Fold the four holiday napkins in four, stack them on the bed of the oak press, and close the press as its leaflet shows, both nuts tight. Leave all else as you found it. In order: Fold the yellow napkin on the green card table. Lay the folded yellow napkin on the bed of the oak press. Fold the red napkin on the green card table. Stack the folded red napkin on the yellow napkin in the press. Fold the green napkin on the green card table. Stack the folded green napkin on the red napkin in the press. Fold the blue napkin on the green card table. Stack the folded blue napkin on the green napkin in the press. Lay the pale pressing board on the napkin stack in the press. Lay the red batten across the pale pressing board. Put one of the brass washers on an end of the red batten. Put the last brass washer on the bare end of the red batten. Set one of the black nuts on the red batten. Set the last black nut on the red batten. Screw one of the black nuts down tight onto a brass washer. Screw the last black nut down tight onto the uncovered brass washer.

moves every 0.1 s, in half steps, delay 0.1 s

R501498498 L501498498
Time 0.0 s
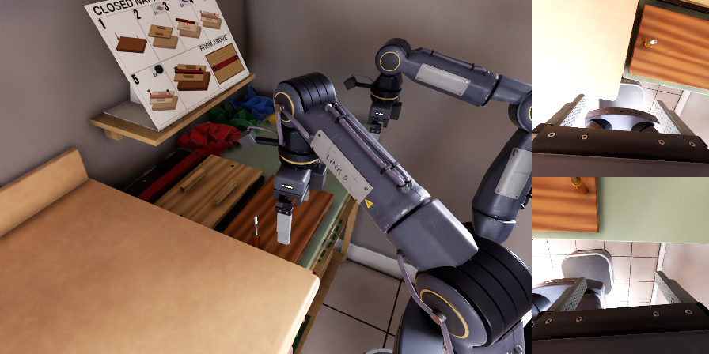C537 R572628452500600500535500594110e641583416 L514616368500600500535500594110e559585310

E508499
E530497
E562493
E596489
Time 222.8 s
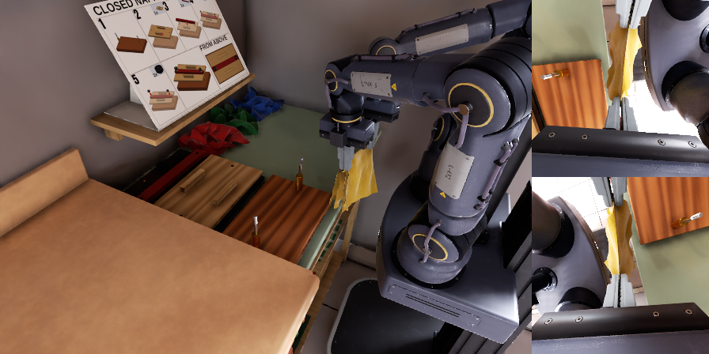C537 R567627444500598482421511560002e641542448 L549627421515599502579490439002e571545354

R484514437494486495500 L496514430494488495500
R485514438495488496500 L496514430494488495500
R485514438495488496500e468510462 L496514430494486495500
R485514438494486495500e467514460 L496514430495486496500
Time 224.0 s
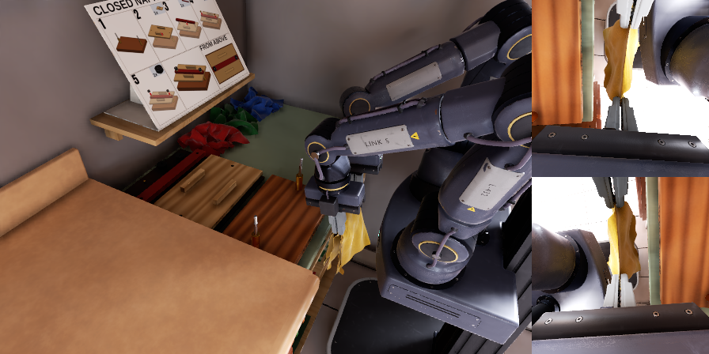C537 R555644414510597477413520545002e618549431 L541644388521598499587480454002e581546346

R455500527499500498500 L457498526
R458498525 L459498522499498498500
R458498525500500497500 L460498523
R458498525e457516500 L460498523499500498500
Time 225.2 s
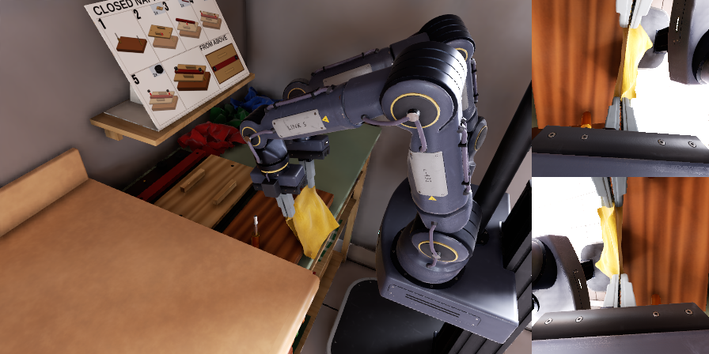C537 R528645428517595473415528545002e592557436 L515645402528596495585472455002e553549363

R472504516499500496500e464524505 L472504516498500497500
R472506516498500497500e464526505 L472504516498500497500
R475506517498500497500 L474504515496500495500
R484502512 L483504511
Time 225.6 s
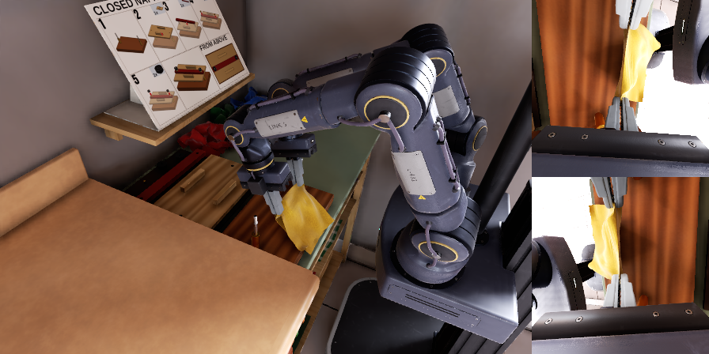C537 R522646431520594471416531544002e584562438 L508646405532595494584469456002e546552368

hold
R503498500
hold
hold
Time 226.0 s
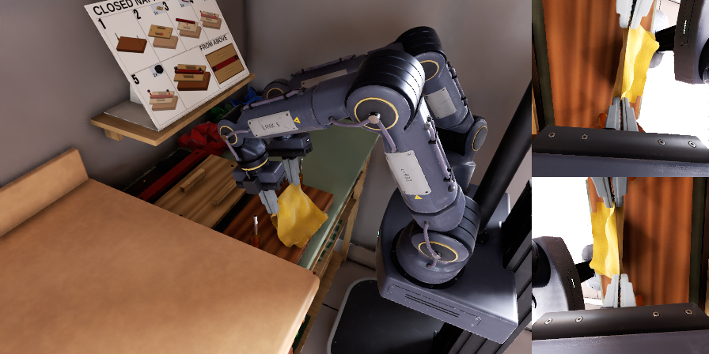C537 R520647432520594471416532544002e581564439 L506647406532594493584468456002e543554370

hold
R502498503 L502498503
R504498505
hold
hold
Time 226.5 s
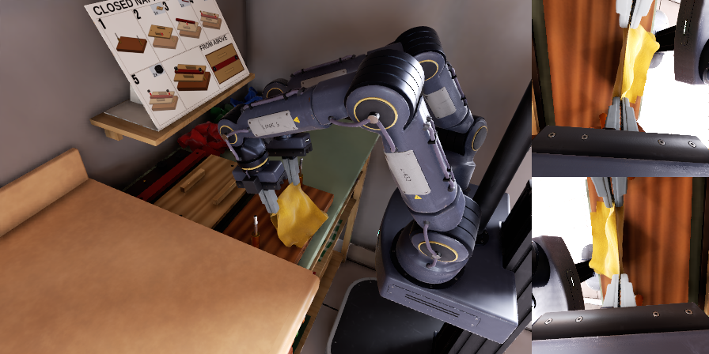C537 R520647432520594471416532544002e581564439 L506647406532594493584468456002e543554370

L503498500
hold
R498502504499500498500 L498502504
R489508509496500495500 L489508509499500496500
R480514513497500492500 L480512513497500492500
R477516516497500492500 L475514514497500492500
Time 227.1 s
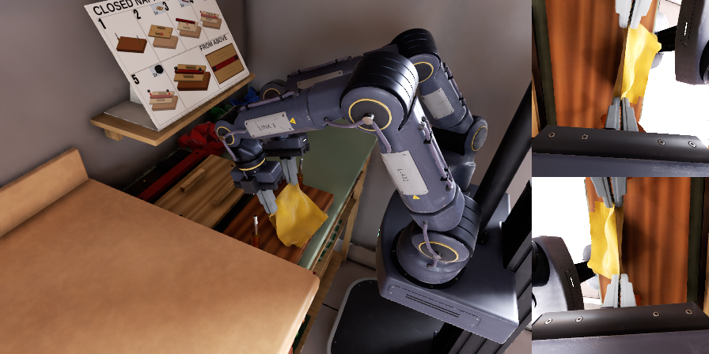C537 R518648433522593470417534544002e579565440 L505648408534594492583466456002e542555371

R478516514497500492500 L477516513495500494500
R478514514495500494500 L478516514495500494500
R478514514495500494500 L478514514497500492500
R478516514497500492500 L478514514497500492500
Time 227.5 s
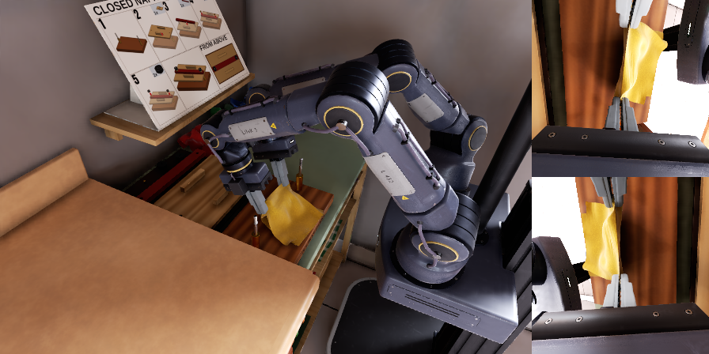C537 R513651436528591468419540543002e571572444 L499652410539591489581460457002e534561377

R480516513497500492500 L480516513497500492500
R485516509496500495500 L485516509496500495500
R489518509496500495500 L488518507496500495500
R489518509498500494500 L489518506496500495500
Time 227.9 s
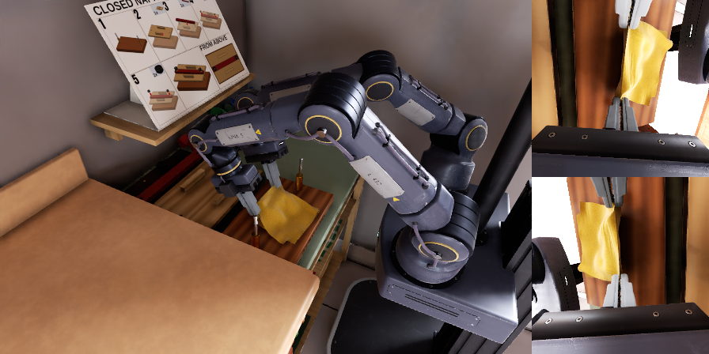C537 R509655438532588465421545541002e565579448 L495655413544589487579455458002e528567381

R489518509498500494500 L489520509498500494500
R489520509496500495500 L489518509498500494500
R489518509496500495500 L489518509496500495500
R489518509497500492500 L489518509496500495500
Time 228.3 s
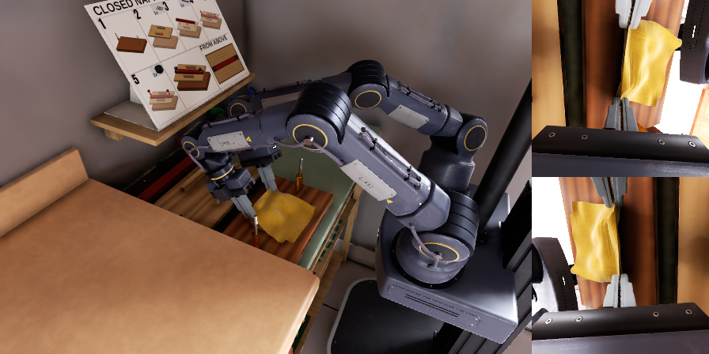C537 R506659440536586464423549540002e560586451 L492660414548587486577451459002e524572385

R492514506 L492514506496500495500
R498508504 L497506502
hold
hold
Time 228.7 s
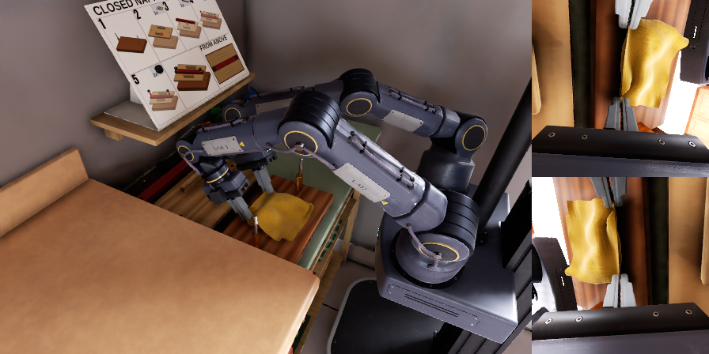C537 R504662441538584463424552540002e557592454 L490662415550585484575448460002e521577388

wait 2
R501498502500500500511 L501498502500500500511
R501498502500500500516 L500498500500500500515
R501498502 L500498500
R501498502 L501498502
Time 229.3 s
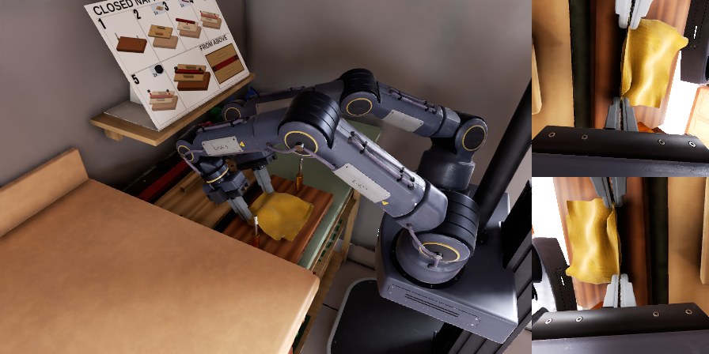C537 R504662441538585463424552540007e557592454 L490662415550585484575448460002e521577388

hold
hold
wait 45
R503498500498500501504 L503498500500500500505
R501498502 L501498502
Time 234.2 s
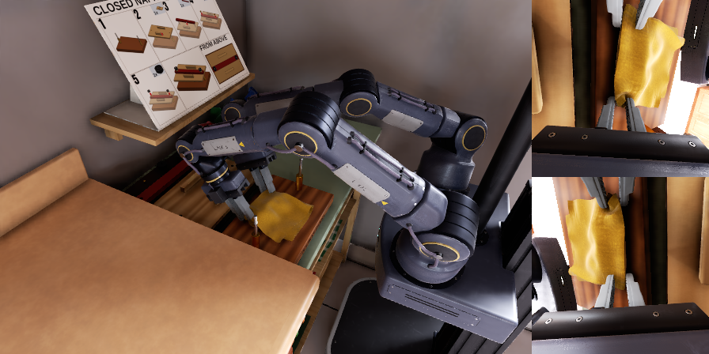C537 R504662441538585463424552540018e557592454 L490662416550585484575448460017e521578388

R501498502500500500500
hold
hold
hold
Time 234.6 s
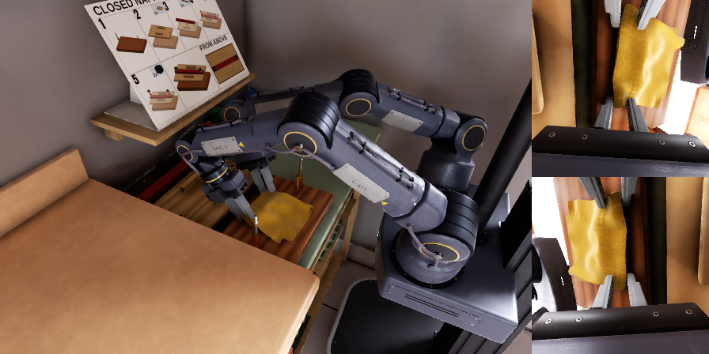C537 R503662441538584463424552540022e557592454 L490662416550585484575448460022e521578388

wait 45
R501498502 L500498500
R498498504 L497498502
R492498506 L492498506
R489498509 L489498509
R488500507 L486498508
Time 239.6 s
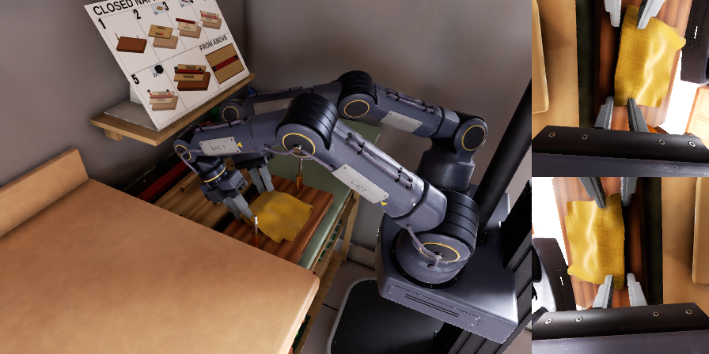C537 R502662442538585463424552540022e556594455 L488662416550585484575448460022e520579388

R488500507 L488498507
R486498508 L486498508
R487494510 L487494510501500502500
R492474506503500508500 L492476506503500508500
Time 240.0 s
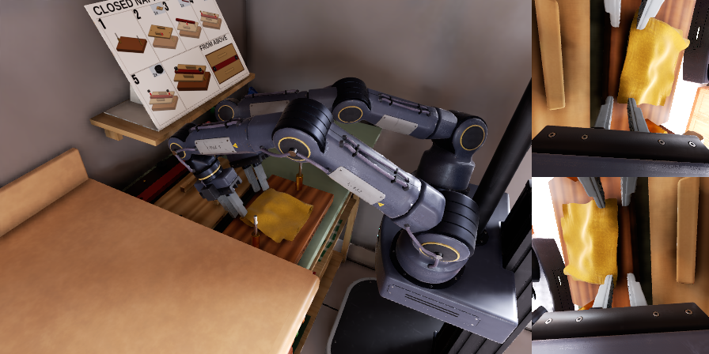C537 R498662444538585463424552540022e554599458 L485662418550585484575448460022e518582390

R498454501507500515500 L498452504507500515500
R503438500509500518500e526436472 L503438500509500518500
R502440503509500518500 L501440502509500518500
R500440503509500518500 L498440501509500518500
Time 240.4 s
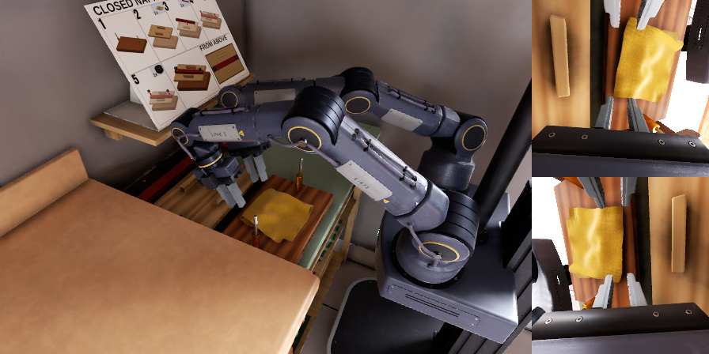C537 R497652444530590467420542542022e557592456 L484652418541590489580458458022e522575387

R500444503508500517500 L500444503508500517500
R501464502506500511500 L501462502506500511500
R503486500
hold
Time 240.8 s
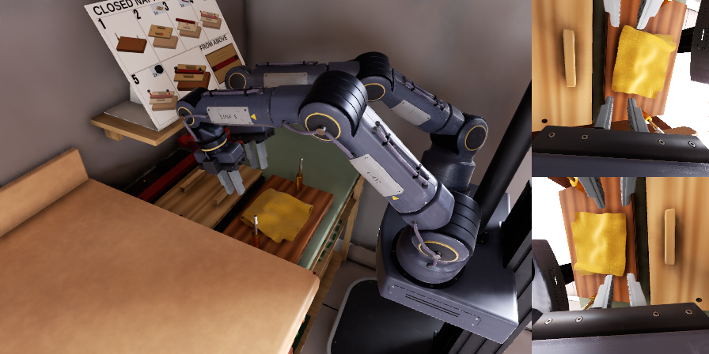C537 R497643444521593471416532544022e562581452 L483643419532594493584468456022e529567383

hold
R510494523505514504503 L509492505501498504503
R514488545511526507504 L516484508502498509504
R520484555513532507500 L522478508503500510500
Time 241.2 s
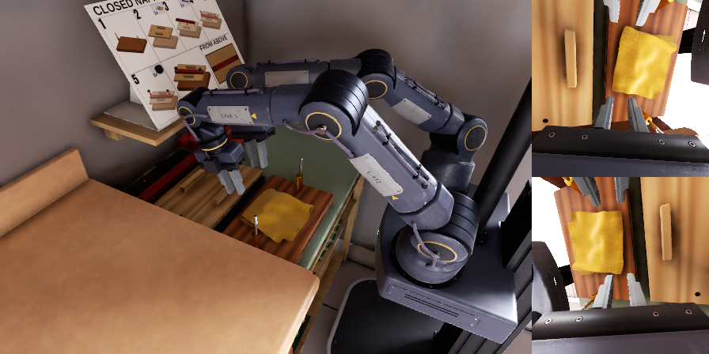C537 R498643448518594472419530550022e564580452 L484643419531595494585470456022e529566383

R520486555515532506507e530464490 L520480510503500510506
R518486557515532506500e529468488 L519482511503500510500
R517484555515534509500e527470489 L519480511503498510500
R518484557515534509500 L520480510503498510500
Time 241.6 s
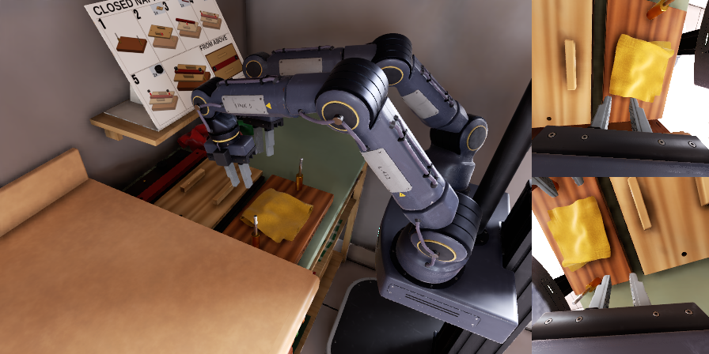C537 R501640459507598479432520570029e571571450 L488639421524597496587477456028e535560380

R518484557515532506504 L520480510503500510504
R520484558515532506500 L520480510503500510500
R518486557515534506500 L519480511503500510503
R520486555515534506500 L520480510503500510500
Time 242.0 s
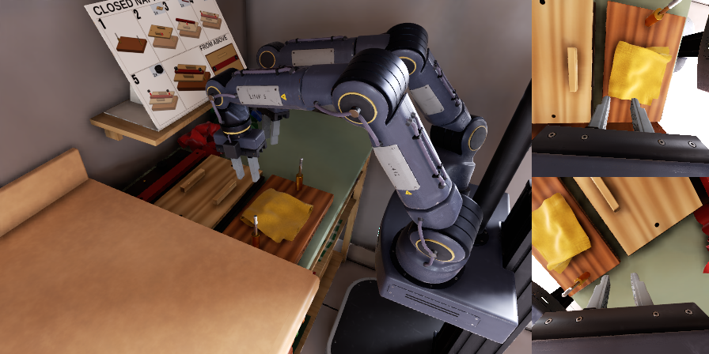C537 R505637471498599489450509586033e577565448 L491635423516599498588485456035e540556377

R517486558513534507504e513492487 L519480511503498510500
R504496560509534508500 L522484516503498510500
R489510561505534509500 L525488519503500508503
R482518562501534512500 L525488519503500508500
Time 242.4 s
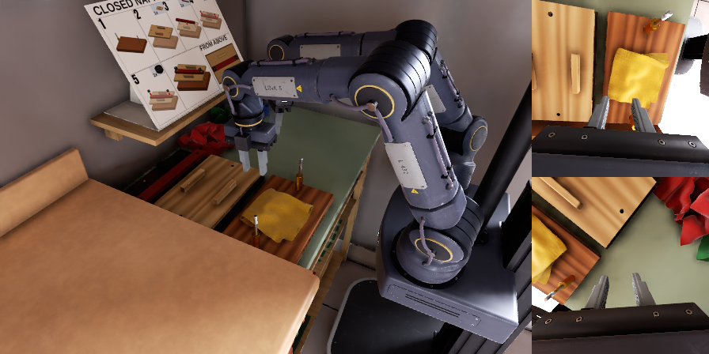C537 R506635483491600498473499596037e580563447 L495632426509600501590492456038e546552375

R482518562501536512503 L525488519503500508500
R484516561500536510500 L526488520505500509500
R482516562500536510500 L524490522505500509503
R482516565501536512500 L525490519503500508500
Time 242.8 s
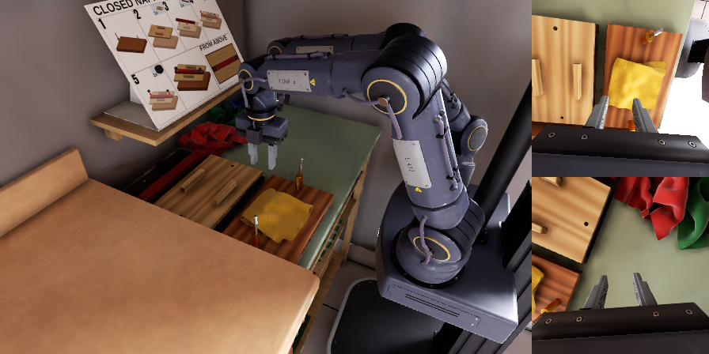C537 R502639496484599502499498600040e576565451 L500629430503600504590499456041e550550373

R483516563501536512503e475524517 L525488519503500508500
R483516559500536513500e474526515 L525488519503500508500
R481516563500536513500 L526488520505500509504
R483516563501536512500 L526488520505500509500
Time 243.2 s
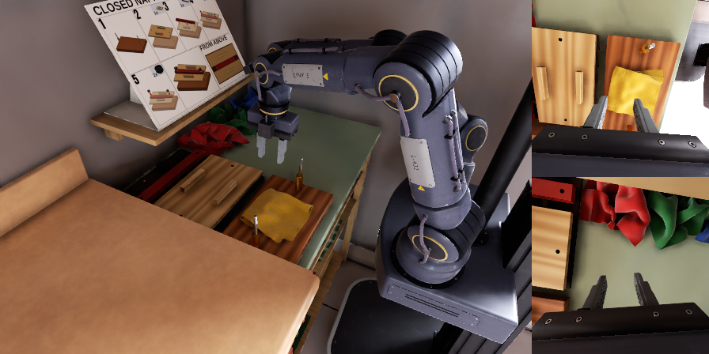C537 R498643509477597507526499597043e571570455 L505627434497600506590505456045e554548372

R484514561500534510500 L525488519505500506500
R491508537501522507500 L516492511502500503500
R498502514501508502503 L505498504
R502498499501500502500
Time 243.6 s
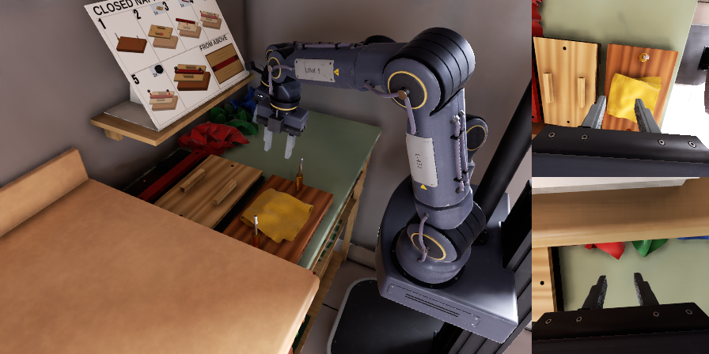C537 R495646520473596513544501590043e567574459 L508626437493599508589510456045e557547371

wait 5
R502498499
hold
hold
R490516503
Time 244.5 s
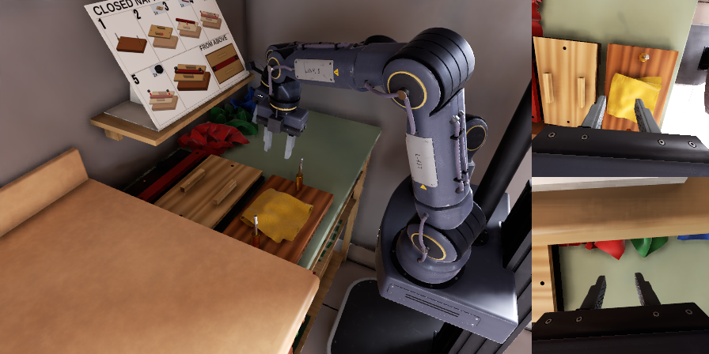C537 R495646519473595513544500590046e567574459 L508626437493599508589510456045e557547371

R476534508500498497500
R470546510500496497500
R470544510500496497500
R472542509
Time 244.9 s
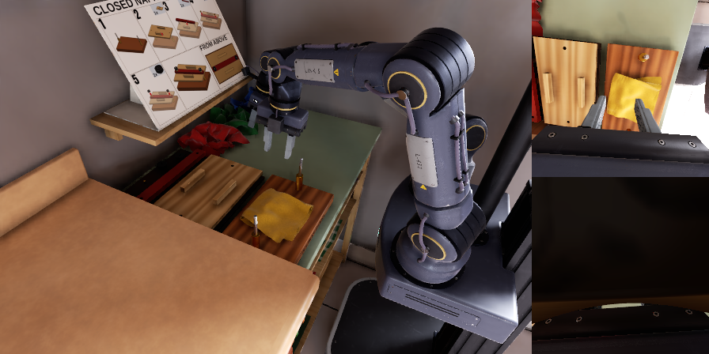C537 R490652521474596513543499590046e563579462 L508626437493599508589510456045e557547371

R470542510500498500500
R470540510500496500500
R472540509
R481534508502498499500e479544516
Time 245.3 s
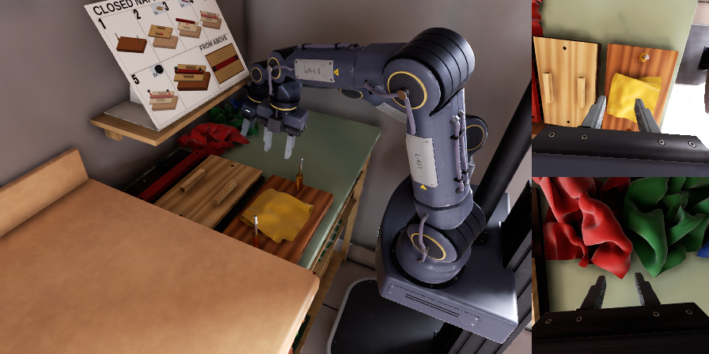C537 R484661523475596512541499591046e558588467 L508626437493599509589510456045e557547371

R489526506
R491528505
R491526505
R498502501
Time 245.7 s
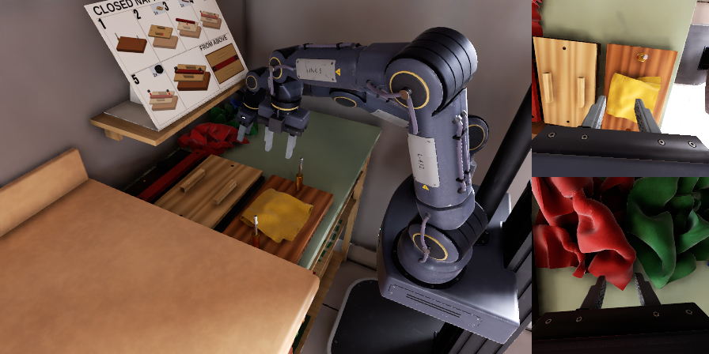C537 R480667524475596513540498592046e555595470 L509626437493599509589510456045e557547371

hold
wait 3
R500502500
R506502498
R511504494
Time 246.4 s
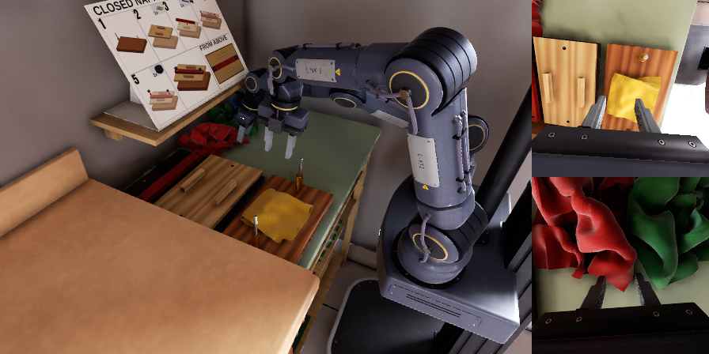C537 R480667524475596513540498592046e555595470 L509626437493599509589510456045e557547371

R517502492
R515498493
hold
hold
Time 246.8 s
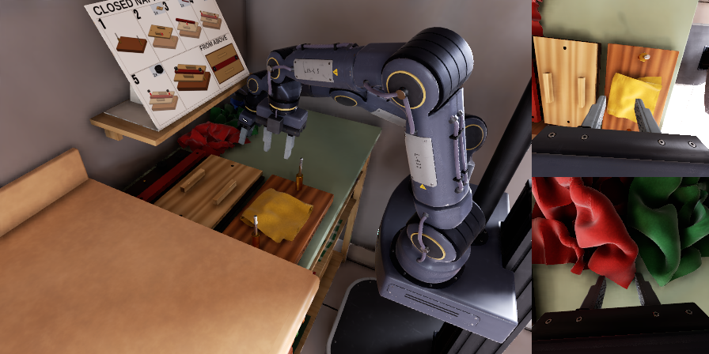C537 R482669523475596513540498592046e556592467 L508626437493599508590510456045e557547371

R502500499
R502498499
R498498501502500506500
R495498504507500515500
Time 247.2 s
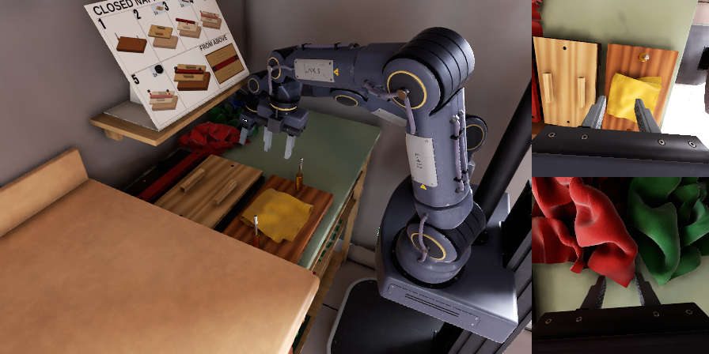C537 R482668523475596513540498592046e556592467 L508626437493599508589510456045e557547371

R494498502510500520500
R492496503510500523500
R491500505508500517500
R489506509
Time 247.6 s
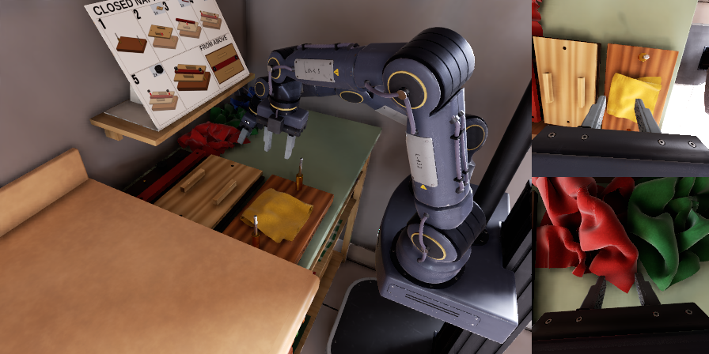C537 R481668524462591519540498592046e558588464 L508626437493599508589510456045e557547371

R488512504
R495512504
R501508502
hold
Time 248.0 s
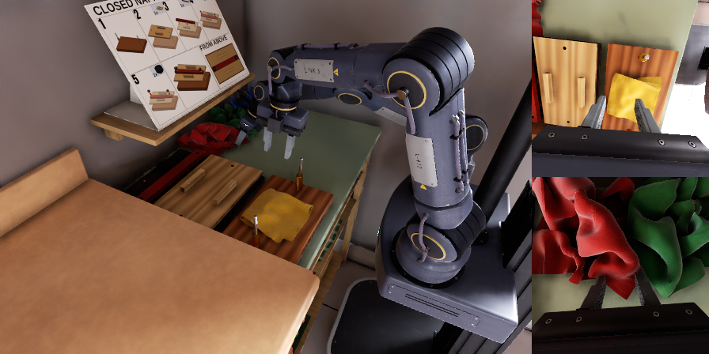C537 R479671525461590520540498591046e557590464 L508626437493599508589510456045e557547371

hold
R503500500500500500493
hold
R502500499500500500492
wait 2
R503500500
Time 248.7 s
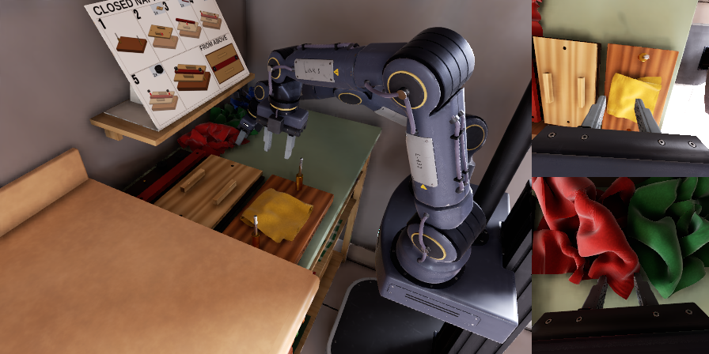C537 R479671524460590520540498592038e557590465 L508626437493599508589510456045e557547371

R503500500500500500495
hold
R502500499500500500493
hold
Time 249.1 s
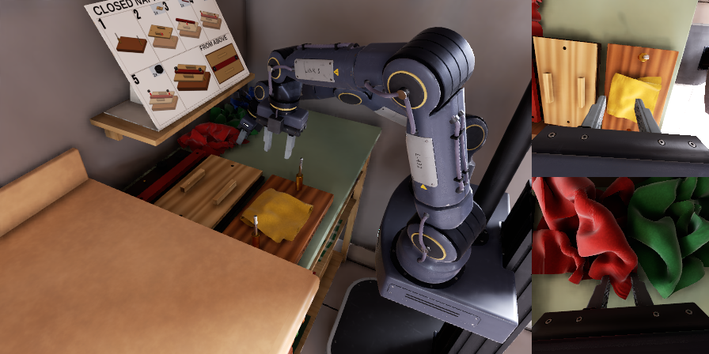C537 R479671525460590520540498592033e557590465 L508626437493599508589510456045e557547371

R502500499500500500494
hold
R503500500500500500497
hold
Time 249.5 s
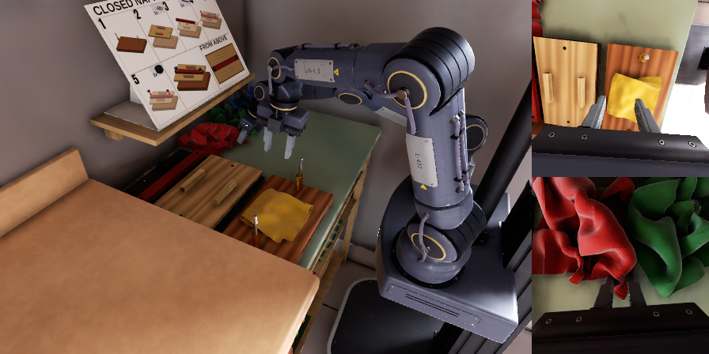C537 R479671525460590520540497591020e557590464 L508626437493599508589510456045e557547371

hold
R502502499498500501495
hold
hold
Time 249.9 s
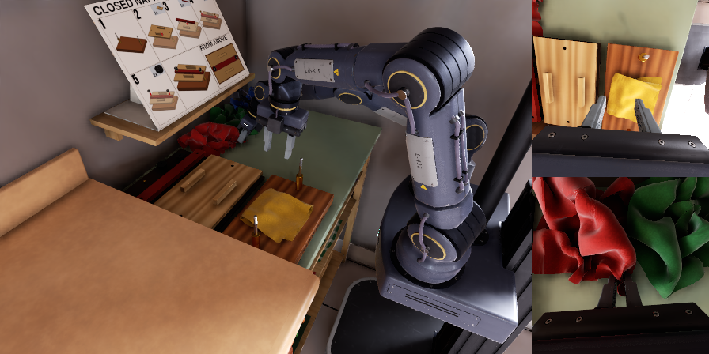C537 R479671525460590520540498592013e557590464 L508626437493599508589510456045e557547371

R502502499500500500496
hold
R503502500500500500497
R503502500500500500495
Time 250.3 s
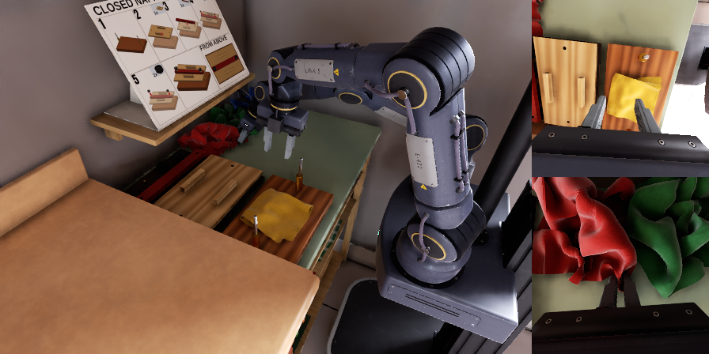C537 R479671524460589520540498592010e557590464 L508626437493599508589510456045e557547371

hold
hold
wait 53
R522492493499500498500
R541482484498498497500
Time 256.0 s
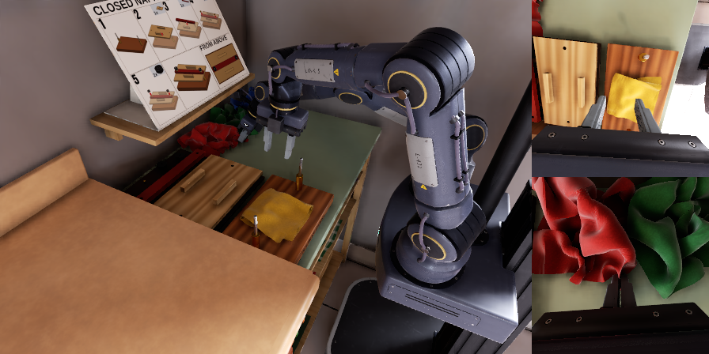C537 R479671525460589520540497592002e557590464 L508626437493599508589510456045e557547371

R548474480499496496500e520462480
R551474484499496496500e521464478
R560480489499492493500
R572486492500488490500
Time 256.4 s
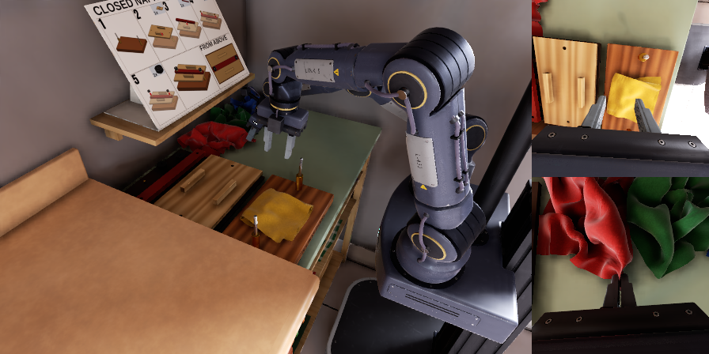C537 R487667521462591519538497592002e562582460 L508626437493599508589510456045e557547371

R579488494499486488500
R578490496499486488500
R579490497500486487500
R579490497500486487500e529468495
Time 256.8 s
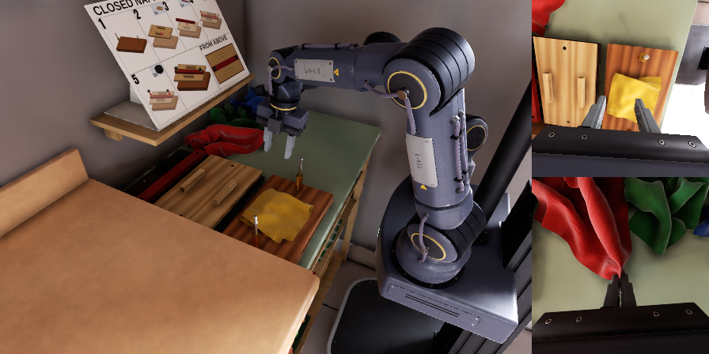C537 R503664520467593515529495596002e569571460 L508626437493599508589510456045e557547371

R580488496500486487500
R578490496499488488500
R580488496499486488500
R580490499501486489500
